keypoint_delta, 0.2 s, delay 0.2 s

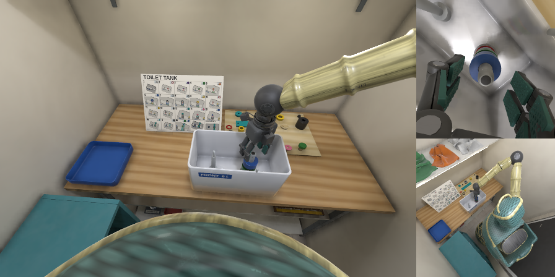R 171 517 388, 0 100 1, 91 -1 41, 68. Base. Camera 704, 0 75 66, 100 0 0

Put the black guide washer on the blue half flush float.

R487453565511500500487500498 B500500500
